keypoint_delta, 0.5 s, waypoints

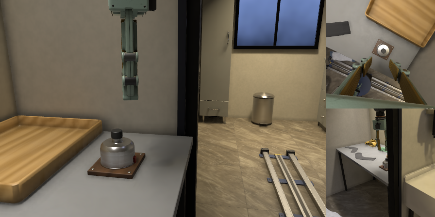R -79 119 642, -2 100 0, -15 -1 99, 70. Base. Camera 1108, 0 26 96, 100 1 0

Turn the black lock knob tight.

R510482498504499499504501499 B500500500
